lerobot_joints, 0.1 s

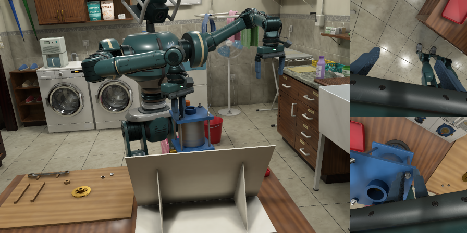R joints 92 22 -83 79 -89 97 -141, 524 -86 1108, 0 1 -100, 31 -95 -1, 19. L joints -18 116 21 105 114 -85 23, 395 406 1168, 0 0 -100, 0 -100 0, 110. Torso joints 488. Base. Camera 1488 -484 1463, -88 35 -33, 39 92 -6
{"right_j1.pos": 92.0, "right_j2.pos": 21.8, "right_j3.pos": -83.1, "right_j4.pos": 78.5, "right_j5.pos": -89.3, "right_j6.pos": 97.4, "right_j7.pos": -141.4, "right_grip.pos": 17, "left_j1.pos": -18.0, "left_j2.pos": 115.9, "left_j3.pos": 21.5, "left_j4.pos": 104.8, "left_j5.pos": 114.3, "left_j6.pos": -85.3, "left_j7.pos": 22.7, "left_grip.pos": 100, "t1.pos": 487.6, "forward.pos": 0.0, "left.pos": 0.0, "turn_left.pos": 0.0}

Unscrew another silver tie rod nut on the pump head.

{"right_j1.pos": 91.9, "right_j2.pos": 21.6, "right_j3.pos": -83.1, "right_j4.pos": 78.2, "right_j5.pos": -89.2, "right_j6.pos": 97.6, "right_j7.pos": -114.7, "right_grip.pos": 24, "left_j1.pos": -18.0, "left_j2.pos": 116.0, "left_j3.pos": 21.5, "left_j4.pos": 104.8, "left_j5.pos": 114.3, "left_j6.pos": -85.3, "left_j7.pos": 22.7, "left_grip.pos": 100, "t1.pos": 487.6, "forward.pos": -0.2, "left.pos": -0.1, "turn_left.pos": 0.0}
